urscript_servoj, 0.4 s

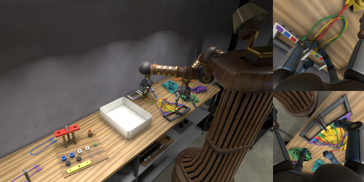R joints -8 90 -109 113 82 -73 94, 347 216 147, 0 -1 -100, 88 47 0, 163, tips 0 -148 155, 80 0 179, 0 35 132, -80 0 179. L joints 61 88 -117 91 87 -63 60, 671 465 66, 0 0 -100, -88 -48 0, 163, tips 0 148 155, 20 0 179, 0 -34 132, -20 0 179. Torso joints 395. Base. Camera -901 1089 1170, 80 -26 -54, -28 -96 5
servoj([-0.1425, 1.5710, -1.8987, 1.9727, 1.4383, -1.2759, 1.6437]) # right
rq_move(42) # right
set_thumb([0.000, -0.148, 0.155]) # right
set_index([0.080, 0.000, 0.179]) # right
set_middle([0.000, 0.035, 0.132]) # right
set_ring([-0.080, 0.000, 0.179]) # right
servoj([1.0687, 1.5368, -2.0339, 1.5885, 1.5133, -1.1058, 1.0400]) # left
rq_move(43) # left
set_thumb([0.000, 0.148, 0.155]) # left
set_index([0.020, 0.000, 0.179]) # left
set_middle([0.000, -0.034, 0.132]) # left
set_ring([-0.020, 0.000, 0.179]) # left
set_torso([0.395])
set_base([0.000, 0.000, 0.0000])

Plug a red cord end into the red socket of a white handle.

servoj([-0.2048, 1.4698, -1.9801, 1.8659, 1.3364, -1.2161, 1.6430]) # right
rq_move(43) # right
set_index([0.079, 0.000, 0.179]) # right
servoj([1.0667, 1.5340, -2.0354, 1.5846, 1.5131, -1.1053, 1.0387]) # left
rq_move(42) # left
set_middle([0.000, -0.034, 0.133]) # left
set_torso([0.398])
set_base([0.000, 0.000, -0.0001])
